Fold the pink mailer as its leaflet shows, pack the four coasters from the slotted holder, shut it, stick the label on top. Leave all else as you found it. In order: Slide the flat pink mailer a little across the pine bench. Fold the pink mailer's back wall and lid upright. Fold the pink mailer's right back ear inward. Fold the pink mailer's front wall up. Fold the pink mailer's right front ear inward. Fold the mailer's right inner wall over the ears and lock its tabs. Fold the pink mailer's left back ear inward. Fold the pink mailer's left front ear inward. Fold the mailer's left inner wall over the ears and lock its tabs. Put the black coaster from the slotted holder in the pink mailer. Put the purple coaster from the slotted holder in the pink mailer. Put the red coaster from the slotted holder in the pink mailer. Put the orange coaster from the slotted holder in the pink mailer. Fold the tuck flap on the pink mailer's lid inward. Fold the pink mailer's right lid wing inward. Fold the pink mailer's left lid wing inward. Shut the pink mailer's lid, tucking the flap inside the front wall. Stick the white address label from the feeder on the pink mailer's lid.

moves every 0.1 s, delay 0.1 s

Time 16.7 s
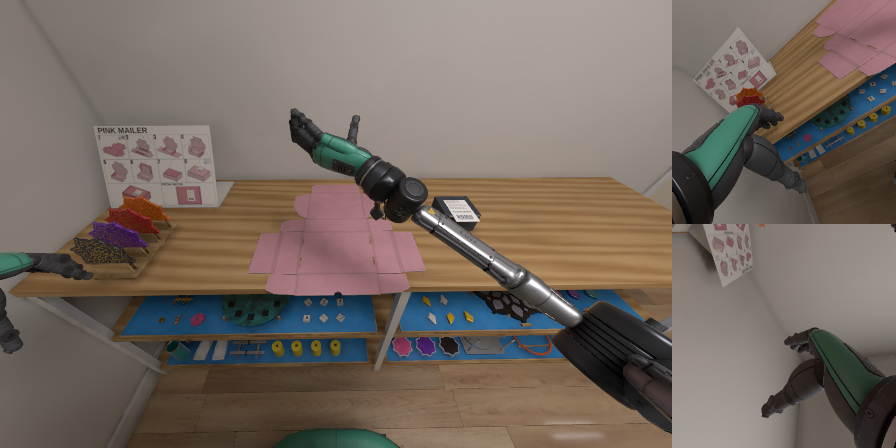C542 R506541371501470595402482495096t515488623i521606624m504606625r487607622l472604602e592583272 L388585292500600500500500400096t515512623i521394624m504394625r487393622l472396602e400591207 E500537

R575542524458522546500
R566548512460521543500
R556551500463519540500
R545550491466518536500
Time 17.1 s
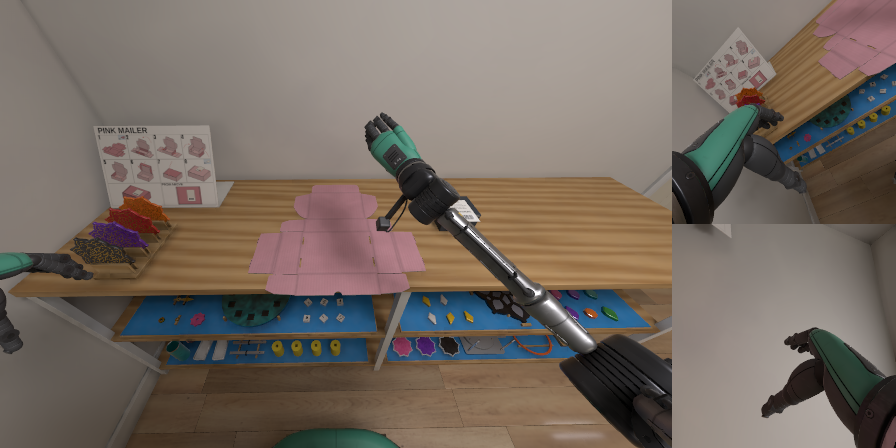C542 R538563380526541587437439548096t515488623i521606624m504606625r487607622l472604602e593588265 L388585292500600499500499400096t515512623i521394624m504394625r487393622l472396602e400591207 E500537

R535547485469516531500e502507488
R527542481472514526500e503505489
R520536479476513522500e501505490
R514528480479511519500
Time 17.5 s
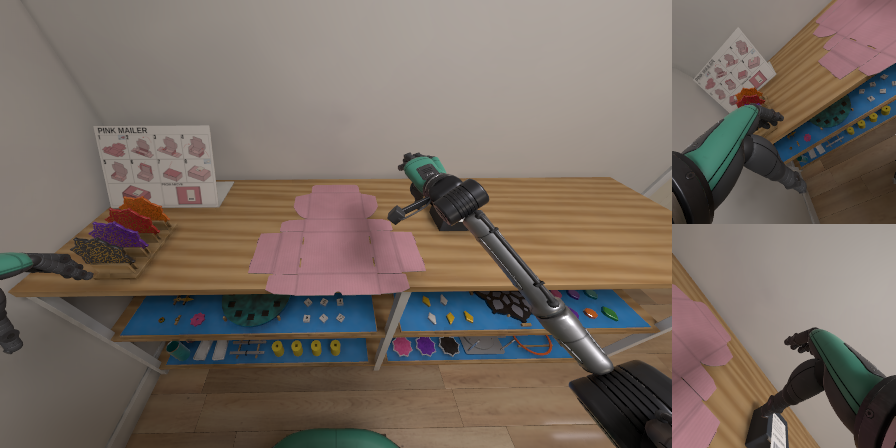C542 R551582373516580558474446580096t515488623i521606624m504606625r487607622l472604602e594590260 L388585292500600499500499400096t515512623i521394624m504394625r487393622l472396602e400591207 E500537

R510522482483508515500
R507516485487506510500
R505510490491504506500
R502505495495502503500
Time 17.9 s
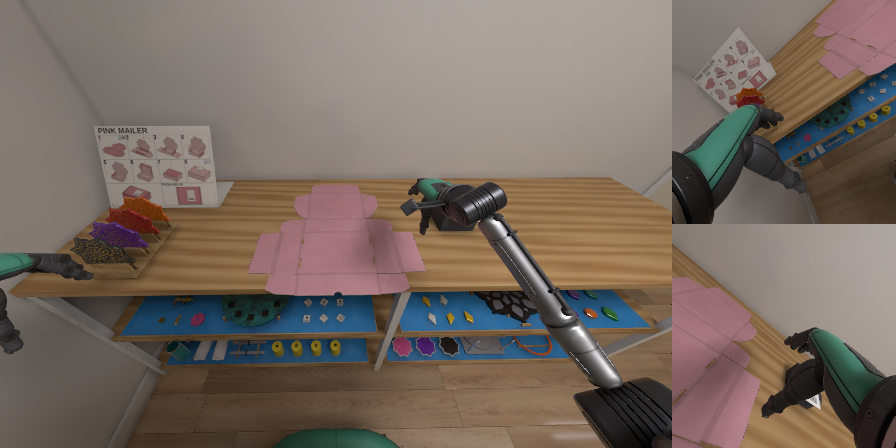C542 R555594364501594533497467594096t515488623i521606624m504606625r487607622l472604602e594592257 L388585292500600499500499400096t515512623i521394624m504394625r487393622l472396602e400591207 E500537

hold
hold
hold
hold
R502503507501501500500t500504501i500497501m500496500r500496500l500497502 L512503520502500500500t500497501i500503501m500504500r500504500l500503502
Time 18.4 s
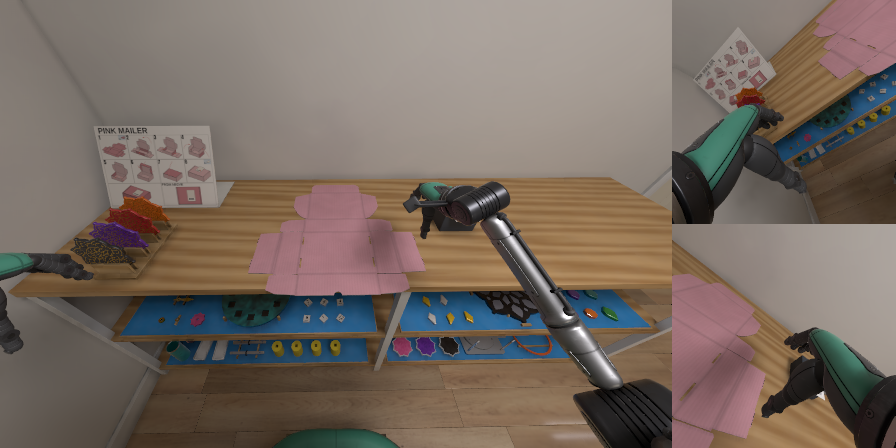C542 R556595363500595531498469595096t515488623i521606624m504606625r487607622l472604602e594592257 L388585292500600499500499400096t515512623i521394624m504394625r487393622l472396602e400591207 E500537

R503507514502501500500t500509501i500491501m500490500r500491500l500493504 L523507539505499500500t500491501i500509501m500509500r500510500l500507504
R503509518502501500500t500511501i500489501m500488500r500488500l500491505 L527509548506499500500t500488501i500511501m500512500r500512500l500509505
R503508518502501500500t500512500i500488500m500488500r500488500l501491504 L528509548506499501500t500488500i500511500m500512500r500511500l501509504
R503507517503501500500t500512500i500489500m500488500r500488500l501490504 L528509548507499501500t500492501i500503500m500502500r500505500l501504502
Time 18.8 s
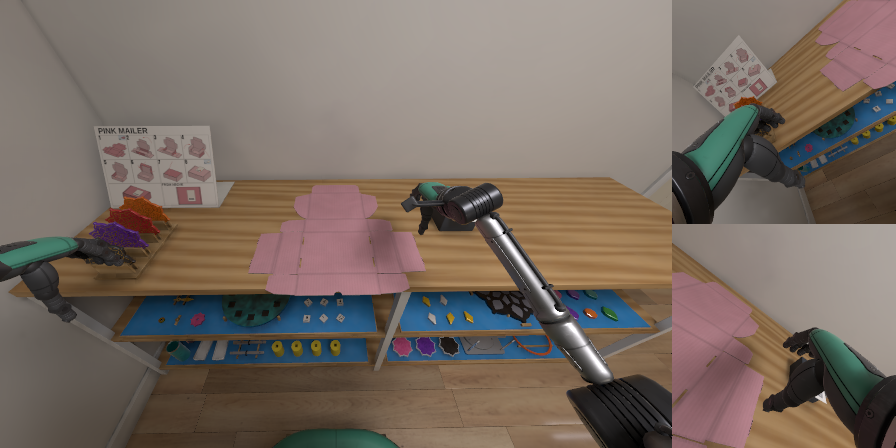C542 R557597369500595533499467595083t515498624i521595626m504596625r488596622l472597606e592592259 L397588308500600505501505400083t515502624i521405626m504404625r488404622l472403606e397590215 E500537

R502507516t500512500i500489500m500488500r500488500l501491502 L528509547507499500500t500499500i500501500m500501500l500499500
R502508516502501501500t500514500i500488500m500488500r500488500l500489501 L528509547507499500500t500499500i500502500m500502500r500501500l500501500
R503508517503501500500t500513500i500489500m500488500r500488500l500488500 L528509547507499500500
R503508517503501500500t500511500i500488500m500488500r500488500l500489500 L528509548507499500500i500502500
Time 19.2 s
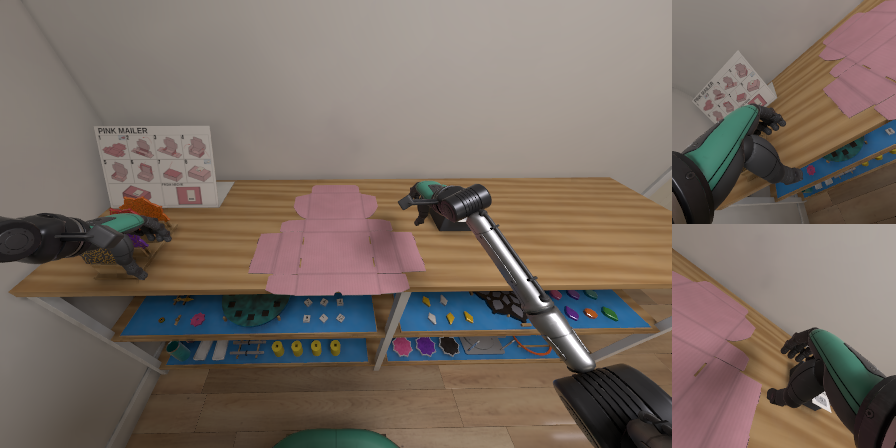C542 R558601376500593536501464593053t515513624i521581626m504581625r488582622l473583609e589592262 L409593329499599514502514401075t515498625i521408625m504408625r488408622l473408608e395589229 E500537

R503508517502501500500t500509500i500488500m500488500r500488500l500488500 L527508548507499500500r500501500e512507535
R503508517502501500500t500508500i500494500m500495500r500495500l500495500 L527508548508499500500
R503509516502501500500t500502500i500495500m500496500r500496500l500496500 L528509548508499500500
R502510515502501500500t500503500m500498500l500498500 L528509547507499501500
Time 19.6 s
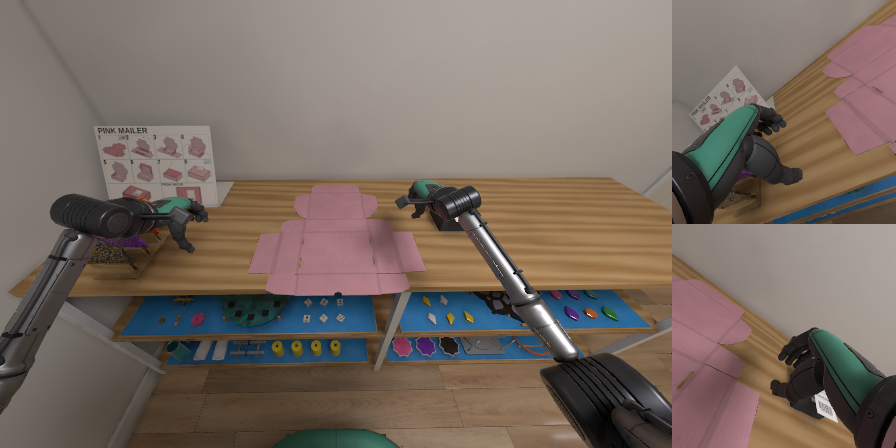C542 R559604384501592538502462592030t515524624i521569626m504570625r488570622l473572609e586592266 L421596350499597523504523403073t515497624i521409626m504409625r488409622l473411609e401592244 E500537

R502511515502501500500i500497499 L528509547507499501500
R501512514502501500500t500508498i500495499m500497499 L528509548507499500500
R501513513t500501500i500499500m500499500 L529509548507499500500
R501515512i500501500 L528508547507499500500
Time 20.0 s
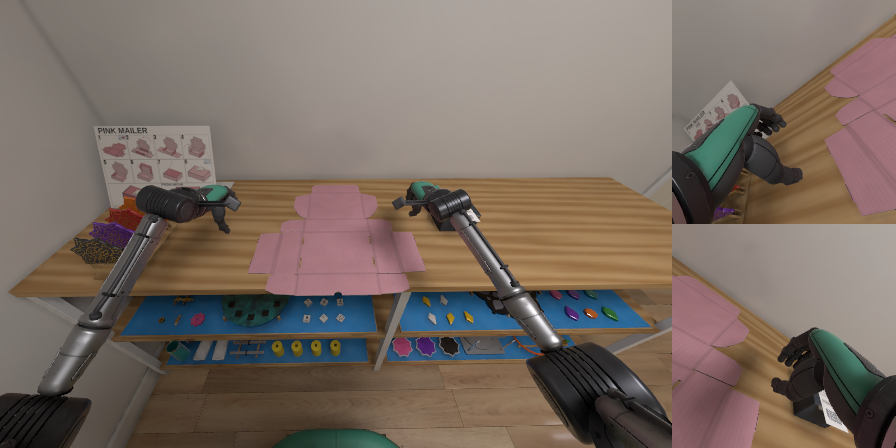C542 R560609390501591540503460591023t515528624i521565625m504567625r488568622l473570609e582591269 L432600371498595531505531405073t515497624i521409626m504409625r488409622l473411609e413593259 E500537

R501516511 L527510547507499500500
R501516510501500500500i500502500m500501500 L524516546507499500500
R500516509 L520524543506499501500
R499516508 L512535537
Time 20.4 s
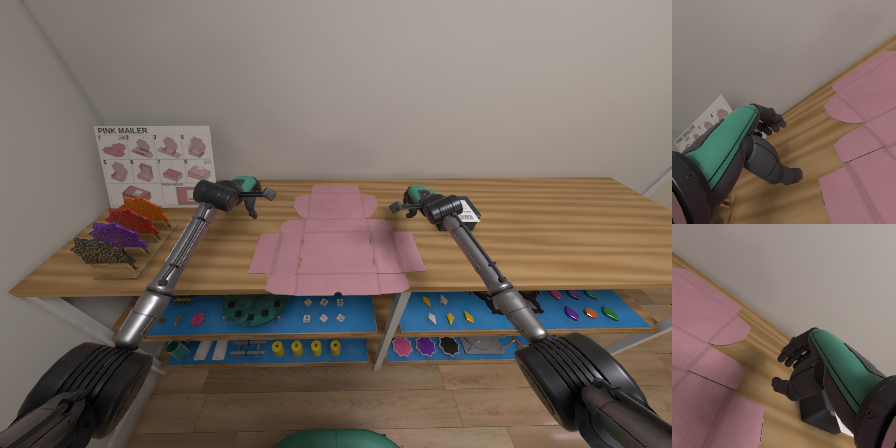C542 R560617395501591541503459591026t515526624i521567625m504567625r488568622l473570609e579590271 L443606391497592538506538408073t515497624i521409626m504409625r488409622l473411609e425591271 E500537

R500515508 L505541529502500500500
R500509505 L501528516
L500510505
R500499499
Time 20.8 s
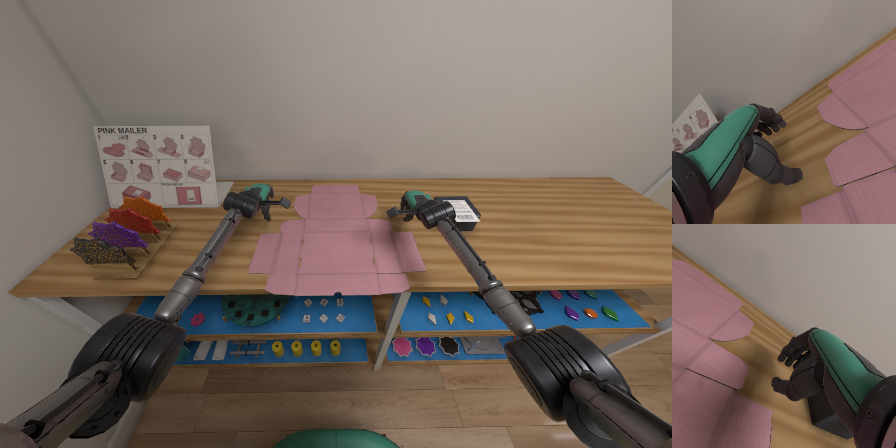C542 R560622398501591541503459591026t515526624i521567625m504568625r488568622l473570609e577590272 L445619401497592540506540409073t515497624i521409626m504409625r488409622l473411609e431588276 E500537

hold
hold
hold
R500515500 L500515500
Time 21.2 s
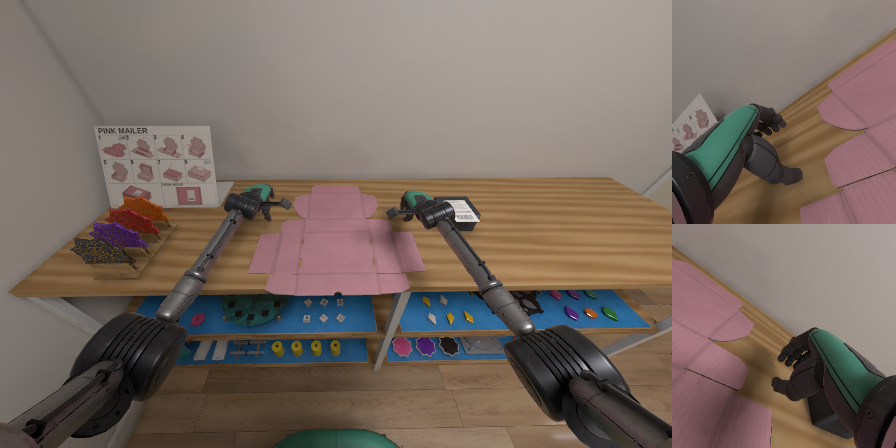C542 R560622398501591541503459591026t515526624i521567625m504568625r488568622l473570609e577590273 L445619401497591541506541409073t515497624i521409626m504409625r488409622l473411609e431588276 E500537

R500529500 L500529500
R500529500 L500529500
R500520500 L500519500
R500510499 L500510500
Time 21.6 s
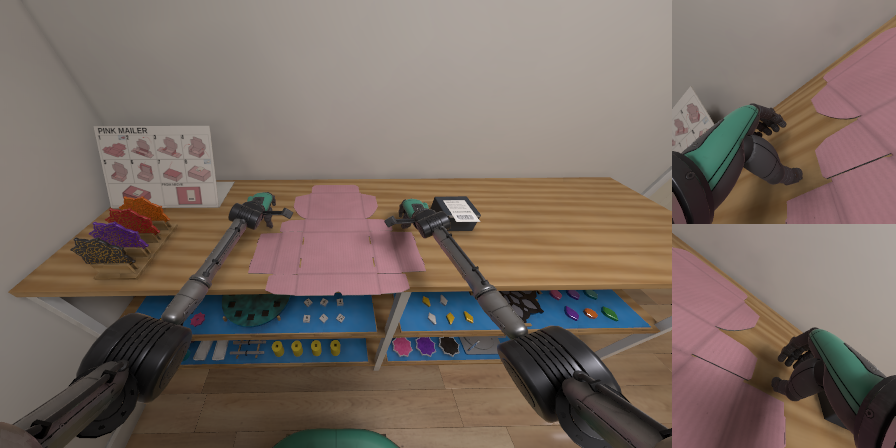C542 R560631398501591541503459591026t515526624i521567625m504568625r488568622l473570609e575591273 L445628401497591540506541409073t515497624i521409626m504409625r488409622l473411609e433589276 E500537

L500504499
R500505500
Rt500494501 Lt500503500
R500504499 L500503499
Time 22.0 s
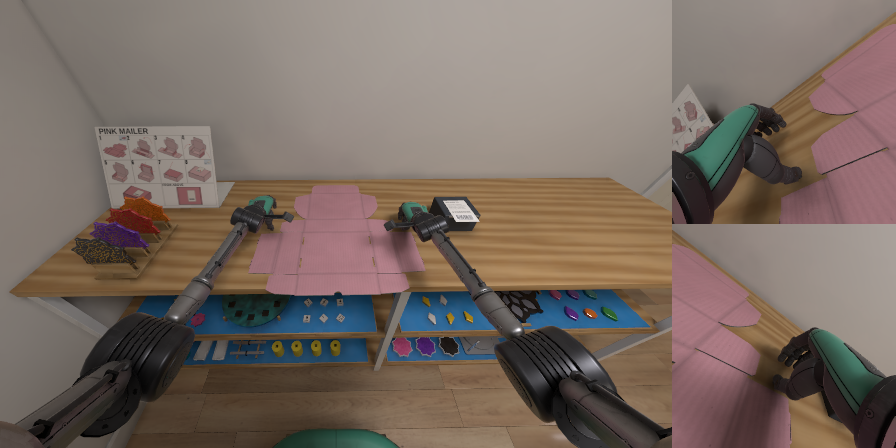C542 R560632398501591542503458591022t515530623i521567625m504568625r488568622l473570609e574591273 L445630402497591541506541409071t515495624i521409626m504409625r488409622l473411609e434589277 E500537

R500502492t500493501 L500502492
R500499483t500492502e512509484 L500500483t500504500
R501499474t499490502 L500500475t500506500
R501500469t499491502 L501500470t500506499
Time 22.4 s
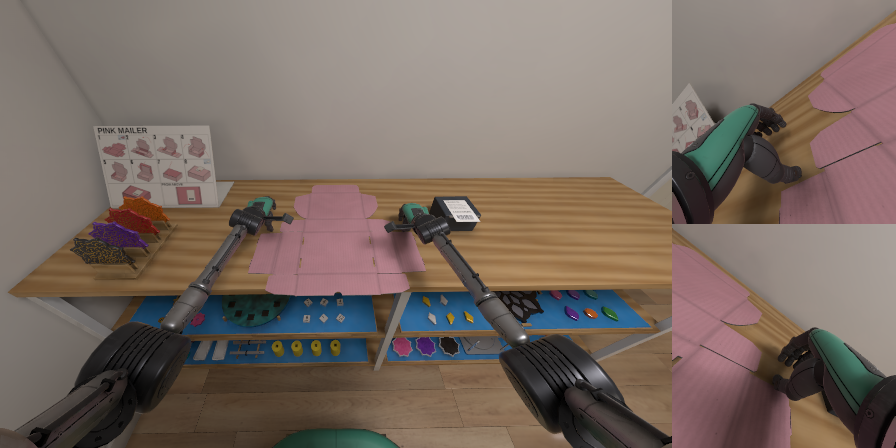C542 R560632394501591541503459591023t516529624i521567625m504568625r488568622l473570609e577593269 L445630398497591541506541409070t515494625i521409626m504409625r488409622l473411609e432592272 E500537

R501501467 L501501468
R501501468t499493501 L501501468
R500502471 L501501471
R500502474 L500501474e488508477
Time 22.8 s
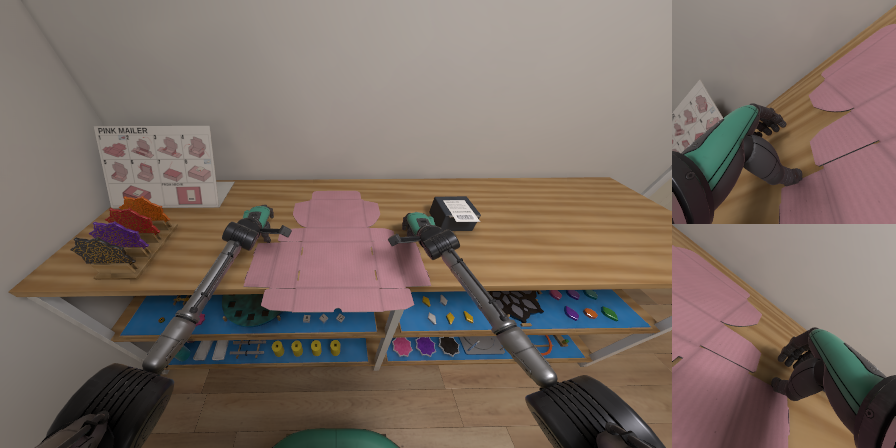C542 R560631380501591542503458591027t515526625i521567625m504568625r488568622l473570609e583599255 L445630383497591541507541409073t515498624i521409626m504409625r488409622l473411609e427600258 E500537

R500502477 L500501477
R500502481 L500501482
R501502489 L501501490
R501499497t500495500 L501498496t500503500
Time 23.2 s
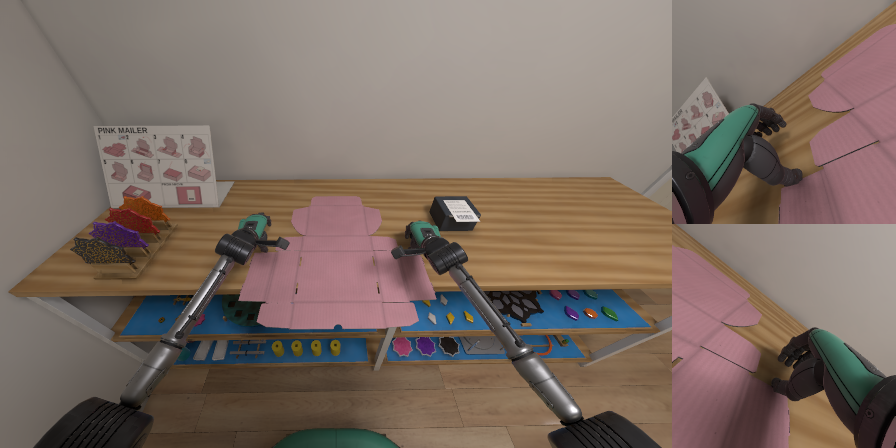C542 R560631371501591542503458591027t515525625i521567625m504568625r488568622l473570609e586601248 L446630375497591541507541409073t515498624i521409626m504409625r488409622l473411609e424602252 E500537

R500484507499500502500 L506483499499500500500
R499469514498500505500t500497500 L515468498497501500500t500501500
R499474517498501510500t500503500 L529475490495501500500t500498500
R499491516497501515500t500505500 L542492482493501500500t500497500
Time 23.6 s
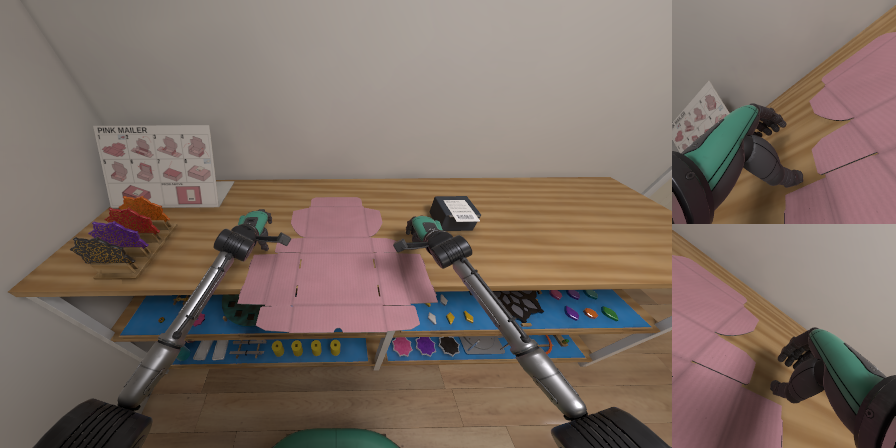C542 R560623375496592540506460592032t515521625i521567625m504568625r488568622l473570609e587598253 L450621373497592538506538408076t515500624i521409626m504409625r488409622l473411609e426602253 E500537

R498501516496501517500 L548502478493501500500
R498501517496501517500 L549503478493501500500e521504501
R498502517496501517500 L548504478492501499500e512500506
R497502516497501517500 L547503478492501499500e506496512
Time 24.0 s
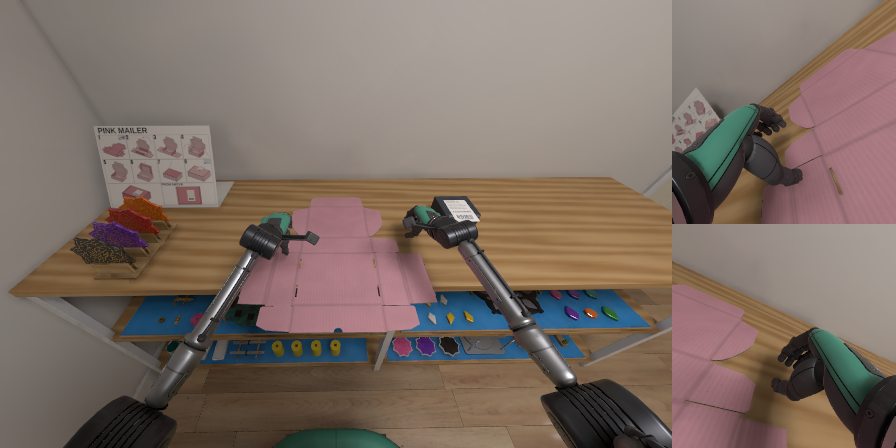C542 R558623382474590534516469594027t515526625i521567625m504568625r488568622l473570609e585595260 L470622364498596528505528404073t515497624i521409626m504409625r488409622l473411609e433604254 E500537

R497503516497501517500 L547503478492501500500e502493516
R498503516496501517500 L547503478492501500500e506492518
R499503516496502517500 L547504478492501499500e508491520
R498503516497502517500 L548504478492501499500e510490522
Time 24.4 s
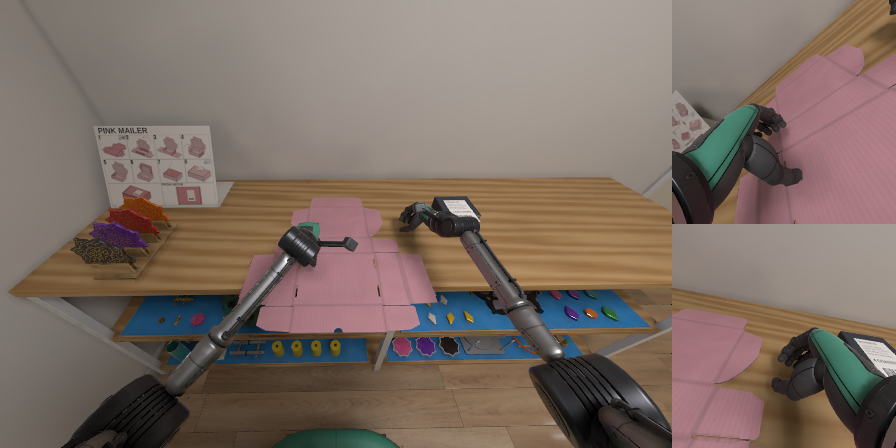C542 R556625389452583530524480595027t515526625i521567625m504568625r488568622l473570609e583592268 L491623354499598517504517402073t515497624i521409626m504409625r488409622l473411609e436601261 E500537

R498503516497501517500 L547503478492501500500e519492517
R498503516496501517500 L547503478492501500500e530496510
R498503516496502517500 L548503478492501499500
R498504515497502516500 L544503479492501499500
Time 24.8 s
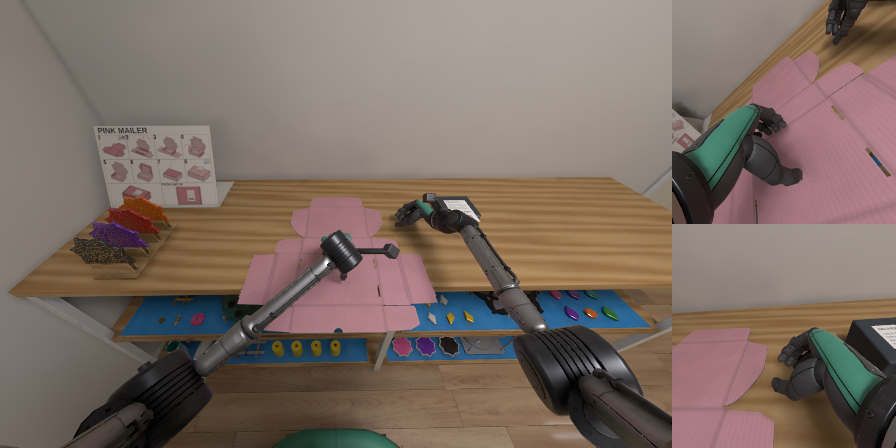C542 R554626396433569526529492595027t515526625i521567625m504568625r488568622l473570609e577586277 L512625344499600506503506400073t515497624i521409626m504409625r488409622l473411609e447598266 E500537

R498502509498501510500 L528501487
hold
L500500499
hold
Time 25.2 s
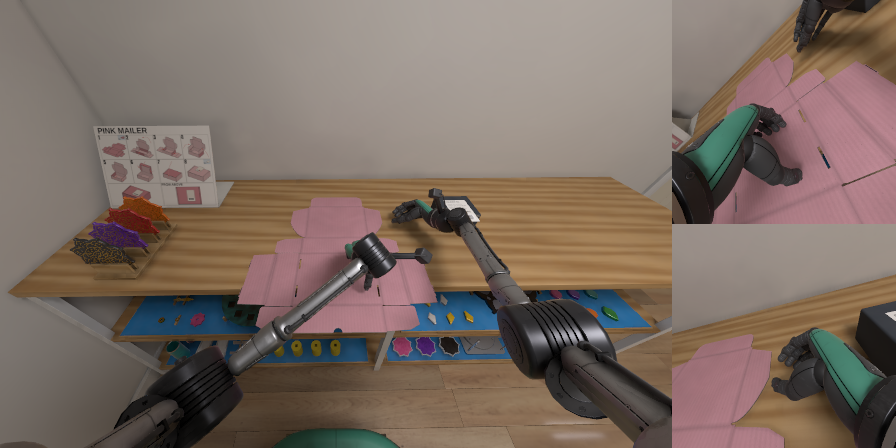C542 R553626399425561525531498595027t515526625i521567625m504568625r488568622l473570609e575583280 L521626339500600500502500400073t515497624i521409626m504409625r488409622l473411609e453598266 E500537

R500500500
hold
L500506500
L499518501
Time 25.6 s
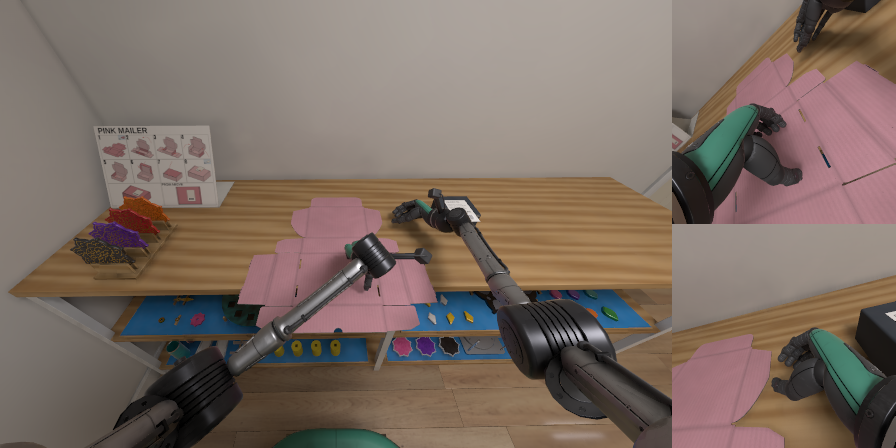C542 R553626399425561526531498595027t515526625i521567625m504568625r488568622l473570609e575583281 L521627339500600500502500400073t515497624i521409626m504409625r488409622l473411609e453598266 E500537

L499523501500501500500
L499519501
L500511500
hold
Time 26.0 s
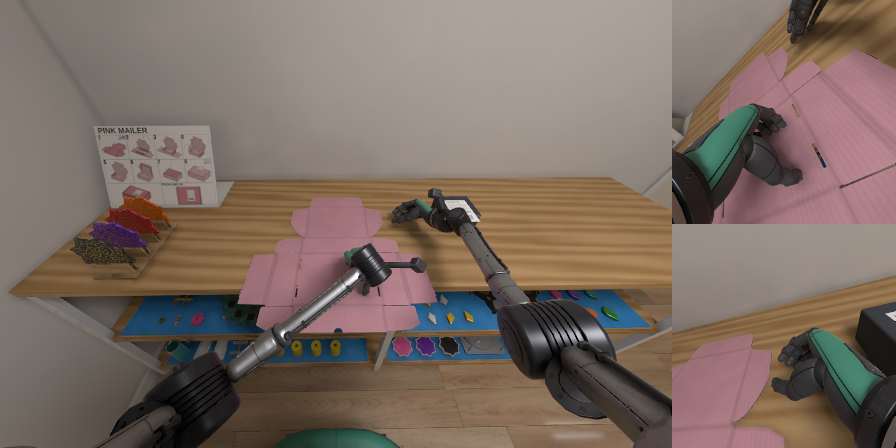C542 R553626399425561526531498595027t515526625i521567625m504568625r488568622l473570609e575583281 L521633340500600501501501400073t515498624i521409626m504410625r488409622l473411609e452599265 E500537

Lt500499501
Lm500499501
hold
L499506498503500501500
L499505497510500501500t501499500m501498501
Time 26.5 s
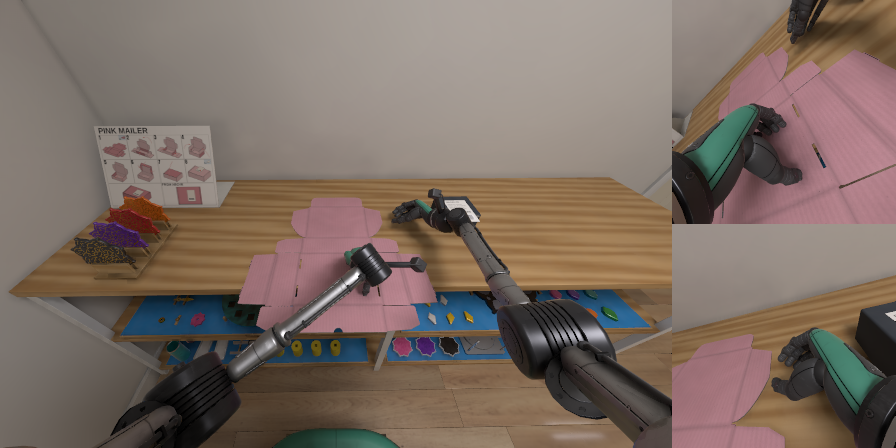C542 R553626399425561526531498595027t515526625i521567625m504568625r488568622l473570609e575583281 L522633340500600501501501400073t514497625i521409626m503410625r488409622l473411609e452599265 E500537

L499505496516500500500
L500505495518500500500
L500506495518500501500e486506490
L499506496518500501500m500498500
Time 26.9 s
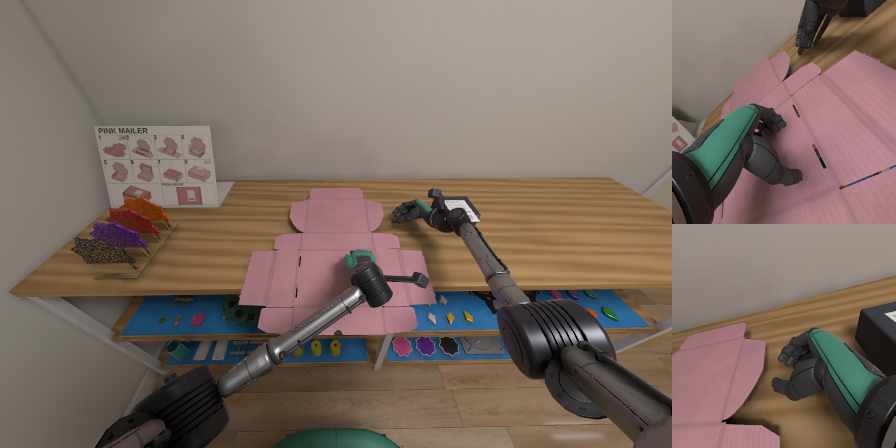C542 R553626399425561526531498595027t515526625i521567625m504568625r488568622l473570609e575583281 L522632339500597523502523403073t514498624i521409626m504409626r488409622l473411609e447602261 E500537

R491501501 L499507497514501501500
R474501501 L499507499
R460501501 L499507501502500500500t502498501
R457501502
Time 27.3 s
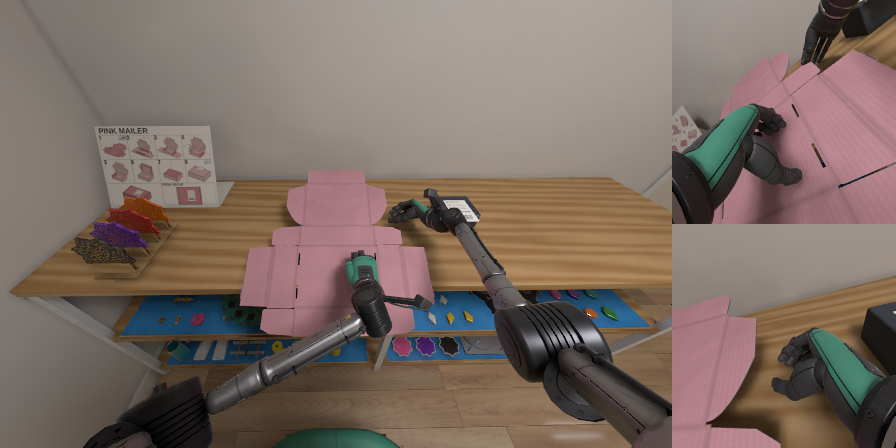C542 R546626399425561526531498595027t515526625i521567625m504568625r488568622l473570609e572585280 L521631338500593537501537407073t514497624i521409626m504409625r488409622l473411609e445603259 E500537

R467501501 L499508503497500500500
R484500501 L499509505491500501500
L499510507486499501500t501498500i500501500m500501500
Rt501500500 L499511507484499500500t501493500i500504500m500502500
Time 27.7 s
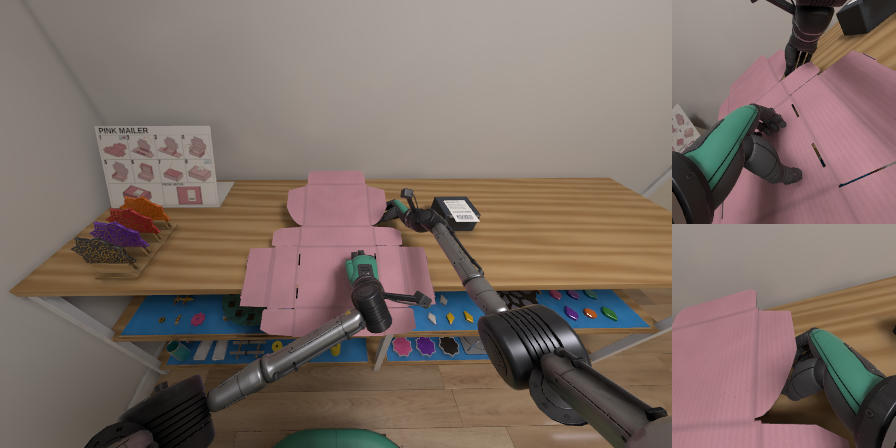C542 R535626399425561526531498595026t514526625i521567625m504568625r488568622l473570609e569586280 L522632339500596529501529404073t515497625i521409626m504409625r488409622l473411609e447602261 E500537

L499511506484500500500t501490500i500505500m500502500
L498512505484500500500t501490500m501503500
Rt503500499 L499511504483499501500t501493500i500503500m501502500
L502510503482499501500t501498500i500501501m501501501e513489515
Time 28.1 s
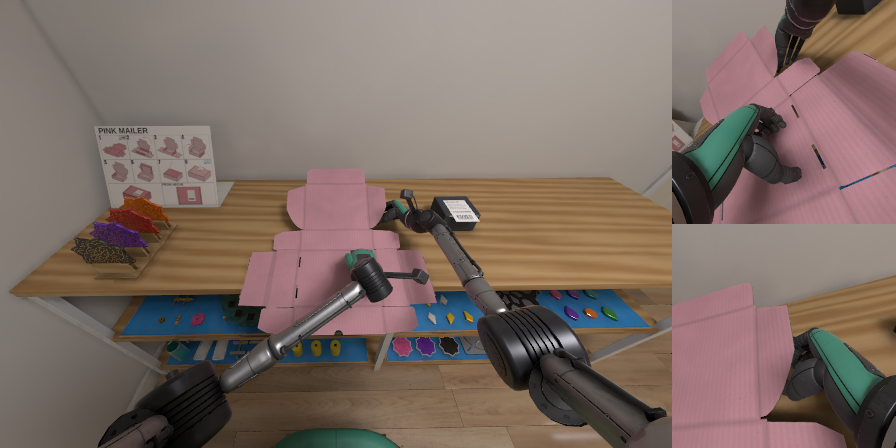C542 R535626399425561526531498595027t512526624i521567625m504568625r488568622l473570609e569587280 L522632340501600508501508400068t515493625i521411625m504410624r488409622l473410609e452599265 E500537

Rt505501500 L503509501485500500500t500501500m500500501e509489515
L502507500t501502500i501500501e504494508
Rt506501501 Lt500506500i502498500m500498501
L501509498496501501500t500505500i503497500m500497501
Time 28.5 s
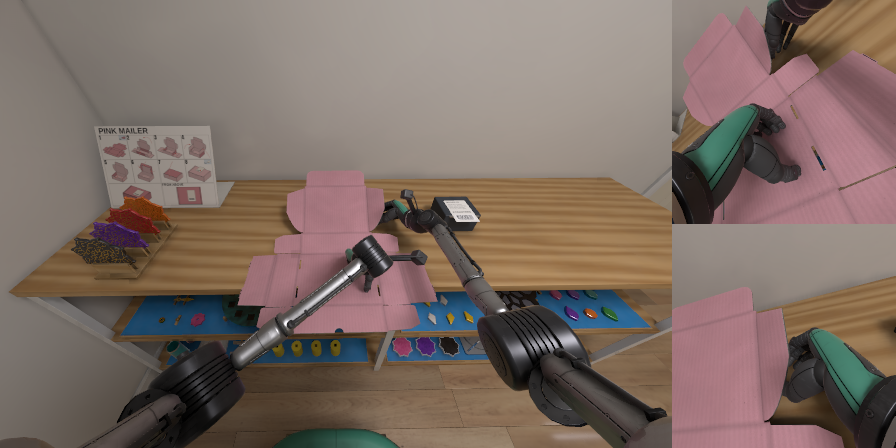C542 R535626399425561526531497595027t513526624i521567625m504568625r488568622l473570609e569587280 L523632341501600495502495400066t515493625i519411626m504411625r488409622l473410609e454597269 E500537

hold
Rt505501500 Li503497500
R499495500499499502500 Li504497500m501497501
R498483497500493506500t504501500
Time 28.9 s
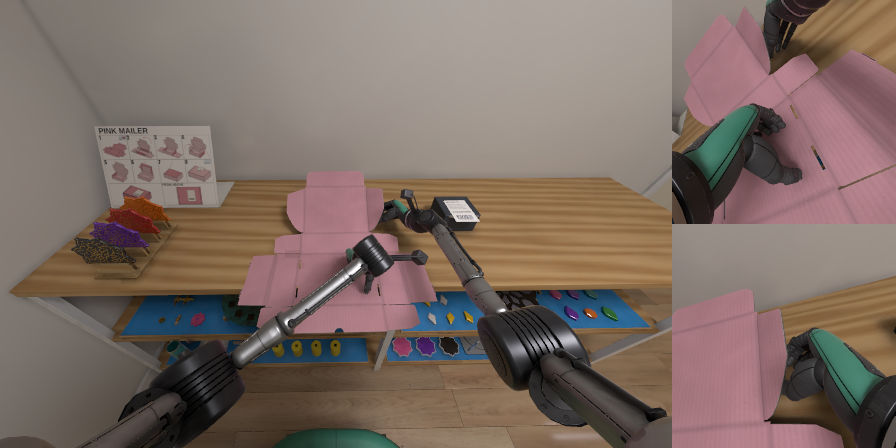C542 R535626399425561526531497595026t515526624i521567625m504568625r488568622l473570609e569587280 L523632341500600495501495400072t515497625i520410625m503411625r488409622l473410609e454596269 E500537

R498474492500488509500 Lm501496501
R498471485499484507500 Li503498500
R496474478498482503500t503499500
R495479474497482499500 Lm501495501
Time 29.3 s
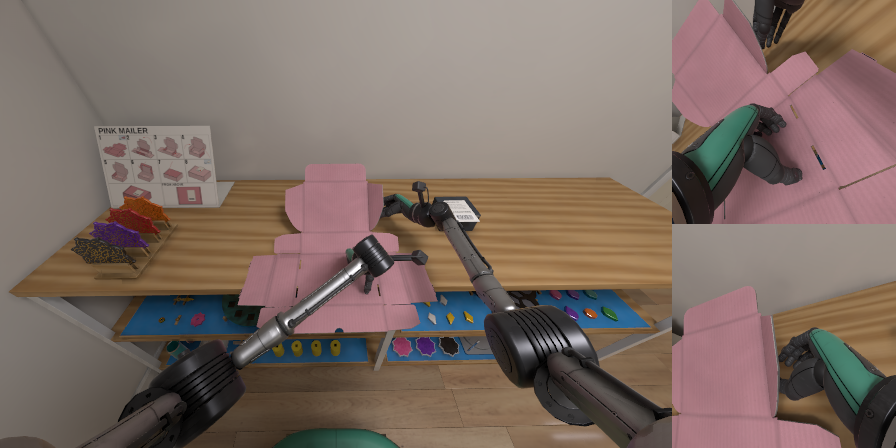C542 R533615393416553511512500599024t516528624i521567625m504568625r488568622l473570609e573586279 L522633340500600495502495400072t515497625i521409625m504411625r488409622l473410609e454596269 E500537

R494485471496483496500t503497500 Li502498500
R493490470495483493500t503496501e516498496
R492495469496484491500t503494501e515499495
R493499471496488492500e513502492 Lm501495501
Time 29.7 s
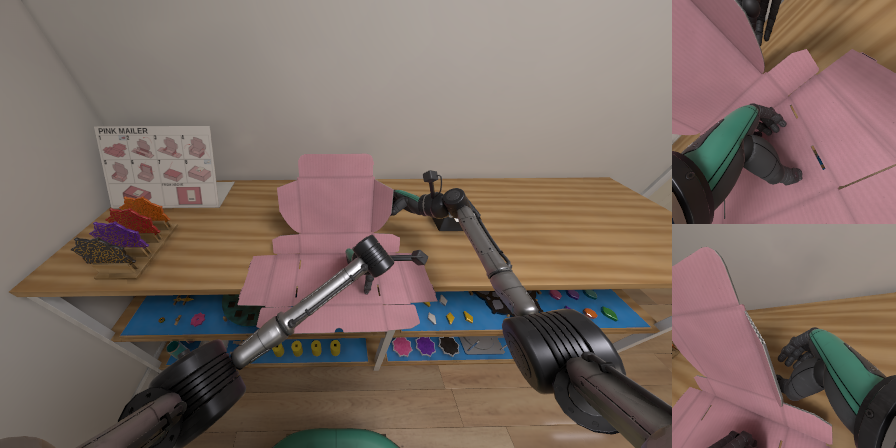C542 R531608381419558490490503599023t516530623i521567625m504568625r488568622l473570609e578585278 L522632340500600495502495400073t515497625i522409625m504410625r488409622l473410609e454596269 E500537

R495501477497492494500t502494501
R498501488498495497500 Li501499501m501494502
R501501503500500501500t501495501
R505503521501507505500
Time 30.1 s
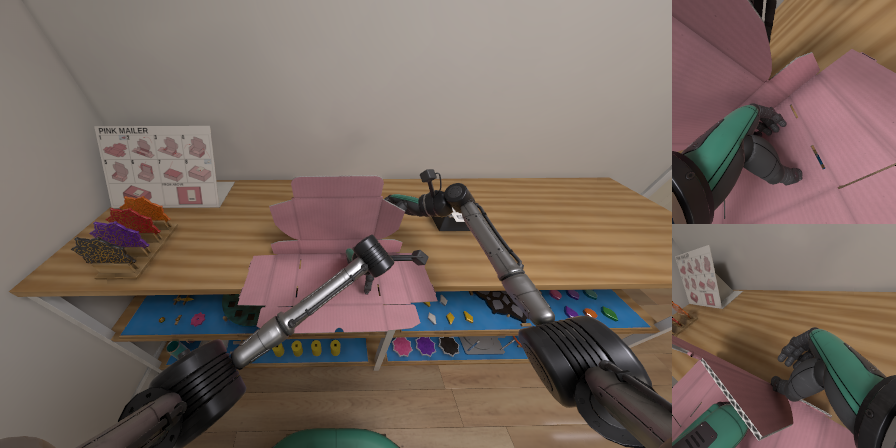C542 R530608371427565478478508597026t517527624i521567625m504568625r488568622l473570609e582586276 L523632340500600495502495400073t515497625i522408625m504410625r488409622l473410609e454596269 E500537

R507505532502512508500t499496501 L500510499
R507507535503515509500 Li500500499
R506511532503516507500t498498501
R506514528503516505500t498500500
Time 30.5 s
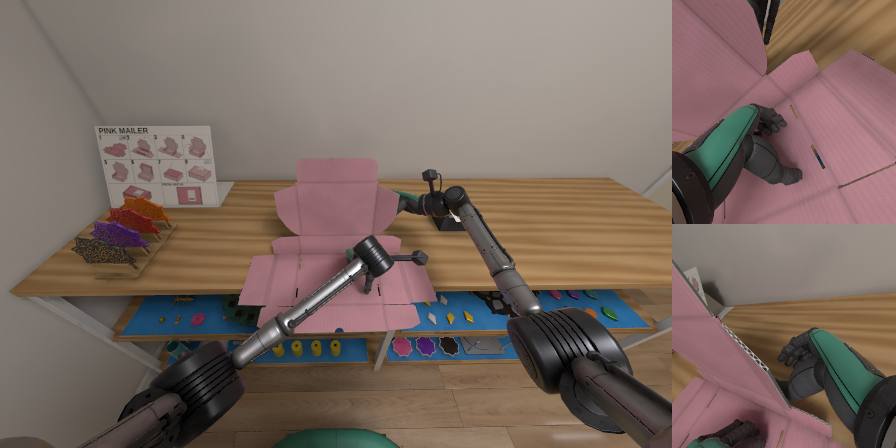C542 R531609382419557490491504600029t517523625i521567625m504568625r488568622l473570609e578585279 L523632340500600495501495400073t515497625i522409626m504410625r488409622l473410609e454596269 E500537

R505514525503515503500t498501500 Lm502493501
R504515523503514501500t499502499 Li499501500
R503514518502511500500t499502499
R502509510501506500500t500502499
